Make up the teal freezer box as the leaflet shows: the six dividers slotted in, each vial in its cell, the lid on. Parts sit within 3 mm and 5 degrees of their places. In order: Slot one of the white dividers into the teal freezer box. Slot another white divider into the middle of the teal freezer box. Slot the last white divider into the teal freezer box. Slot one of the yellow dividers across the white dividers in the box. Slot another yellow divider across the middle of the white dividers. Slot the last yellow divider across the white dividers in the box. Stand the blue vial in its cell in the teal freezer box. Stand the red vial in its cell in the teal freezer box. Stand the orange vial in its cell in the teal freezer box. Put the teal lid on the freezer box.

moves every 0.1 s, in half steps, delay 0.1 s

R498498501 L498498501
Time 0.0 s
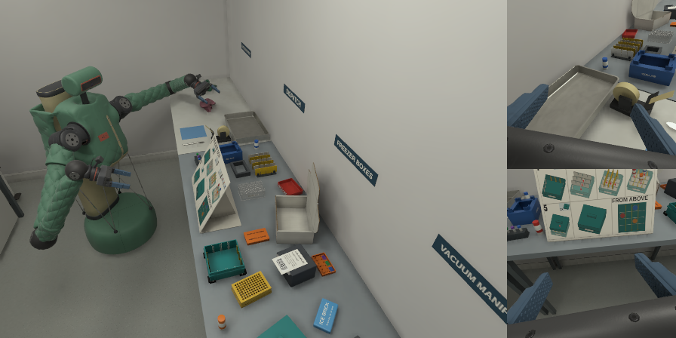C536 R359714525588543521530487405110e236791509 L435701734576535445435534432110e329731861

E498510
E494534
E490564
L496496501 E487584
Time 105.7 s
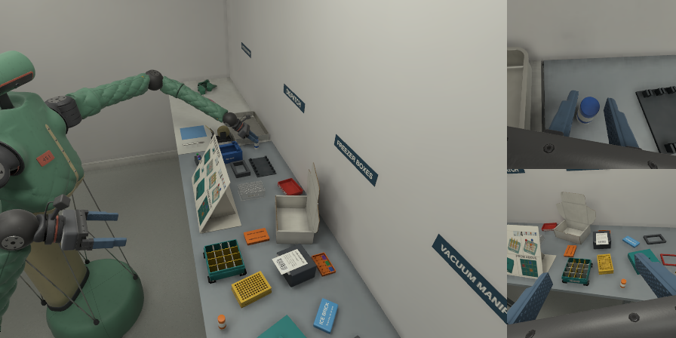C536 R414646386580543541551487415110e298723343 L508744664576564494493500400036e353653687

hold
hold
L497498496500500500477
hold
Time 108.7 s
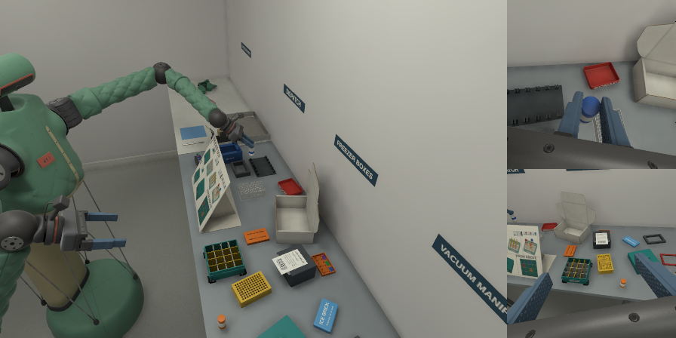C536 R414646386580543541551487415110e299723342 L500698573576564494493500400023e374636668

L486474387500506500500e557490431
L486476385500510500500e554486428
L486476385500512500500e550486428
L486476387498512500500e548492428
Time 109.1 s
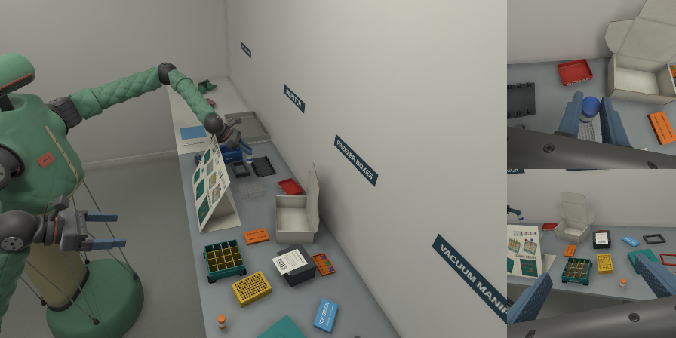C536 R414646386580543541551487415110e299723342 L498693549576564491488501401023e384633656

L486478389498514500500e546496429
L486480387500514498500e546494425
L483482383500516498500e547494417
L482484385500516500500e543494417
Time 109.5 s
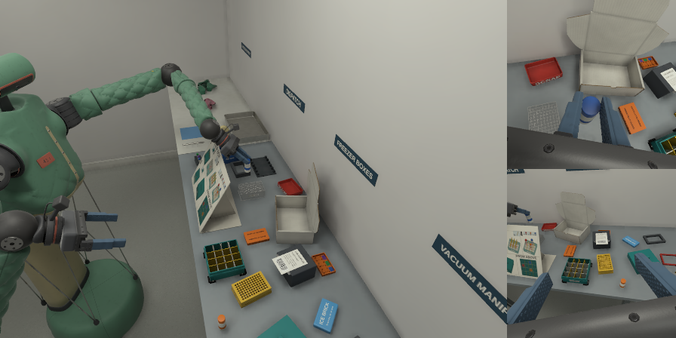C536 R414646386580543541551487415110e299723342 L496689525575564484479500402023e392630642

L481488383500518500500e541500417
L482492385498518500500e540504413
L482502385498518500500e538510414
L481508383500518500500e537514408
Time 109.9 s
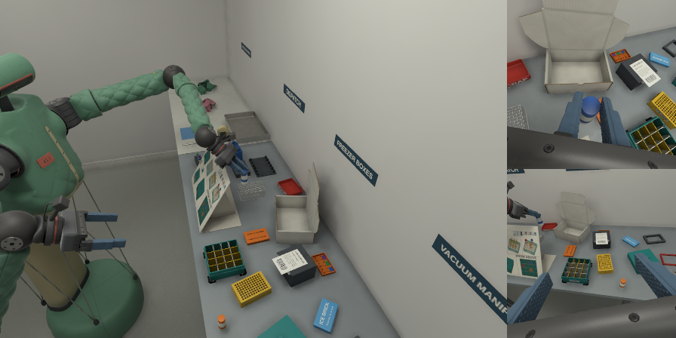C536 R414646386580543541551487415110e299723342 L493687500572564475467500405023e400628627

L482516387500516498500e535520408
L480522390500516498500e532526411
L481532394498516500500e530534411
L481544398498516500500e527540409
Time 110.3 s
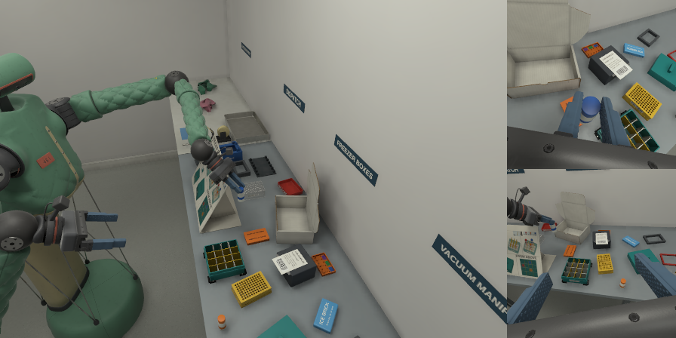C536 R414646386580543541551487415110e299723342 L489691476569564467456501410023e406630610

L484556401500516500500e525546408
L485562409500514498500e522550410
L484576417500514500500e518558415
L486580429498512500500e514562425
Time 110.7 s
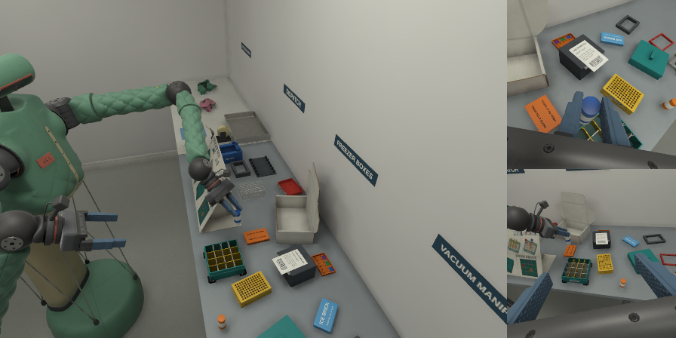C536 R414646386580543541551487415110e299723342 L486703454565565459446500416023e411638594

L488588447498510500500e511572436
L491582467500508498500e507566451
L494562487e505552467
L495538497
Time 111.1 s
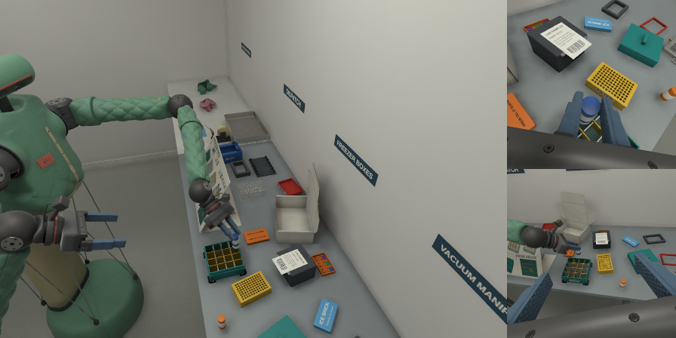C536 R414646386580543541551487415110e299723342 L484721442561564455440500420023e413649584

L496518503
hold
hold
L498498502
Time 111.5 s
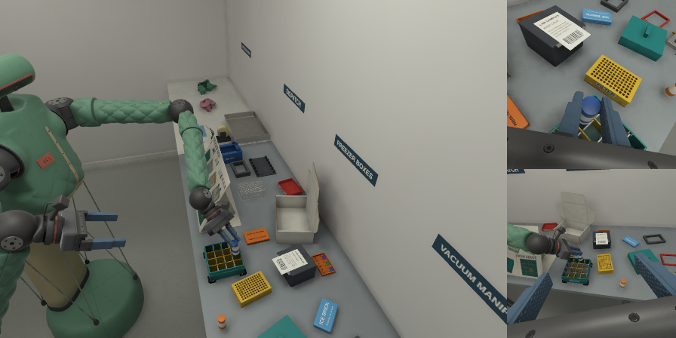C536 R414646386580543541551487415110e299723342 L484726441562564454440501420023e413653583

hold
L499498504
L499498506
L499498506
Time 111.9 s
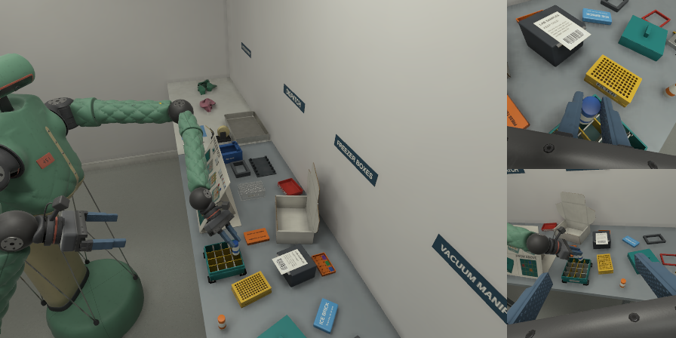C536 R414646386580543541551487415110e299723342 L484726442562564454440501420023e413653583

hold
hold
L498508502
L500520502498500502500
L500526502
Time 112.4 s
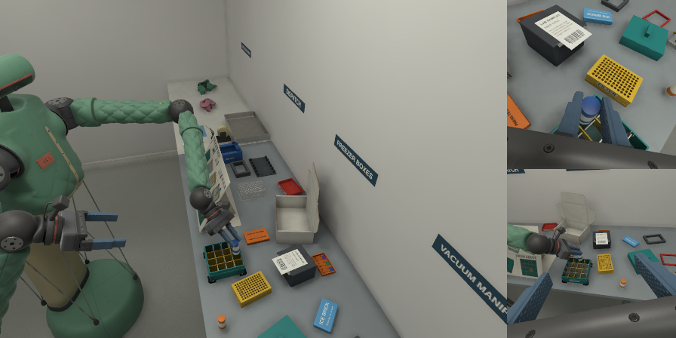C536 R414646386580543541551487415110e299723342 L485727442562564454440501420023e413654583

L500524502
L498524502e501522478
L496528503e501524478
L496532503e501528476
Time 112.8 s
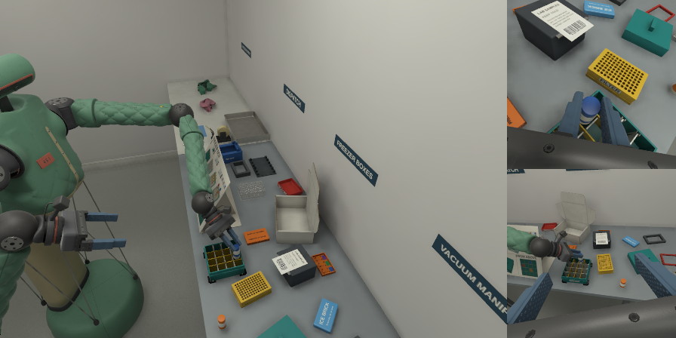C536 R414646386580543541551487415110e299723342 L485733442561565454440499420023e413658582

L496536503e499532480
L498532502
L496530503
L498514502
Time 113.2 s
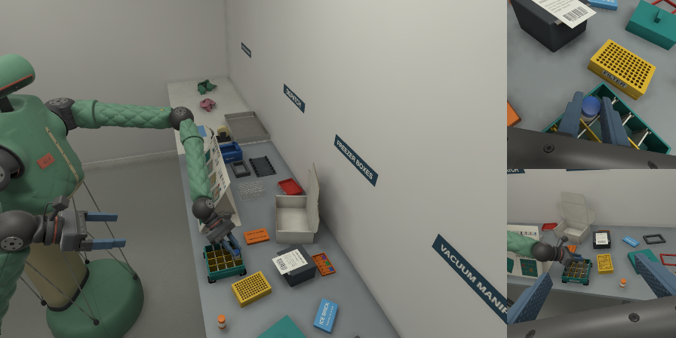C536 R414646386580543541551487415110e299723342 L485741442561565454440499420023e412663581

hold
hold
L498498502500500500510
hold
